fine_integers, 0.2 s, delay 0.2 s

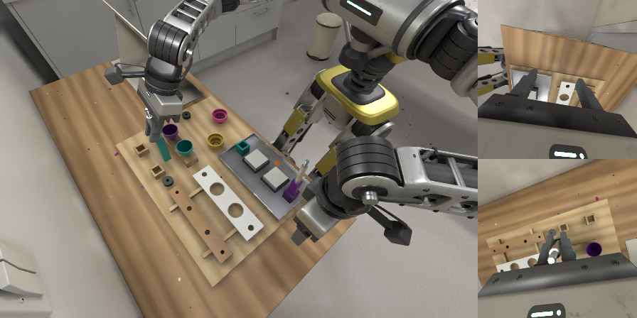R 634 -16 983, 42 5 -91, 13 -99 0, 13. L 424 326 966, 0 0 -100, 98 18 -1, 76. Base. Camera 627 380 1398, -28 -49 -83, -89 46 3
63374,-1599,98312,-30338,-1907,-6758,1347,42393,32650,96627,-20141,-24101,94,7600,0,0,0

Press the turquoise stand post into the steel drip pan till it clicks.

53606,101,99838,-30322,-1999,-6726,0,46841,24780,91725,-19942,-24250,90,7600,-4,1,-2
